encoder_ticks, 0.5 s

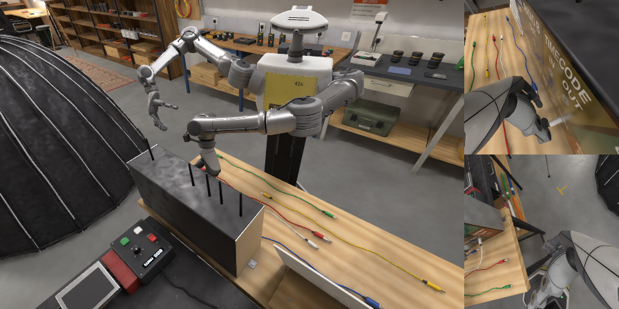R joints 88 138 -118 105 -42 63 -146, 304 -531 1021, 4 88 -47, 48 -42 -77, 104, tips 9 -10 133, 25 112 135, 7 113 135, -11 113 131. L joints 101 3 -84 66 -102 84 -13, 569 -245 940, 24 -50 -83, -29 -85 43, 13, tips 16 -30 122, 18 -72 124, 7 -47 79, -11 -43 70. Torso joints 683. Base. Camera 1075 111 1576, -71 -29 -64, -36 93 -3
3049,3614,708,3243,1568,2767,388,104,9,-10,133,25,112,135,7,113,135,-11,113,131,3192,2087,1095,2801,887,3004,1904,13,16,-30,122,18,-72,124,7,-47,79,-11,-43,70,683,0,0,2048

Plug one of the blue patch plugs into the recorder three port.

3049,3614,708,3242,1568,2767,388,104,9,-10,133,25,112,135,7,113,135,-11,113,131,3202,2204,1061,3009,814,2931,1795,13,17,-30,122,18,-71,124,7,-47,80,-11,-44,71,683,0,0,2048
